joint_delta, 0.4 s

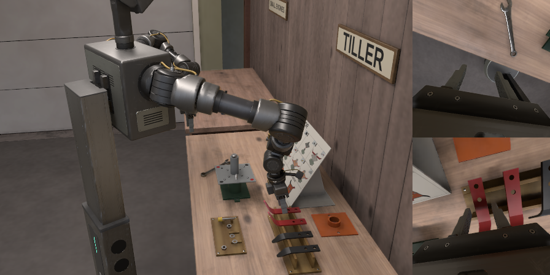R joints 72 48 -119 99 -47 -29 -14, 457 -386 899, 18 -11 -98, -49 -87 0, 46. L joints 90 36 -118 114 -64 -11 -36, 440 260 1021, 0 0 -100, -35 -93 0, 64. Torso joints 942. Base. Camera -485 -1333 1808, 49 77 -42, 83 -55 -4

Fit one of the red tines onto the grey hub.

R487494500484515500489500 L500500500499500500499500 B500500500
